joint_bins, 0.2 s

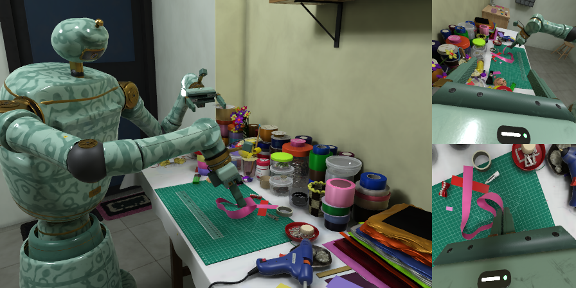R joints 98 15 -81 75 -144 88 -1, 693 -35 827, 43 13 -89, 56 -82 15, 2. L joints 18 42 44 133 -108 98 -50, 450 324 1007, 66 -70 -29, -73 -68 -2, 110. Torso joints 169. Camera 942 -846 1252, -35 89 -29, 93 37 0

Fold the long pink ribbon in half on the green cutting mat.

142 133 126 139 133 131 109 0 128 128 128 128 128 128 128 255 128
